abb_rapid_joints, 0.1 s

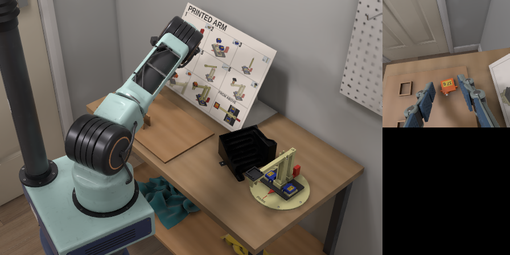R joints -29 76 31 62 11 33 97, 423 602 58, -19 57 -80, 95 32 0, 48. Torso joints 424. Base. Camera -258 -858 1211, 39 66 -64, 86 -51 0
MoveAbsJ [-29.1,75.8,30.6,62.3,11.1,33.4,97.3], vmax, fine, tool0;
g_MoveTo 48.0;
Set_torso [424.1];
Set_base [0.0,0.0,0.0];

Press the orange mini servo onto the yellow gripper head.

MoveAbsJ [-31.2,78.2,29.9,59.0,10.9,33.6,97.4], vmax, fine, tool0;
Set_base [0.0,0.1,0.0];
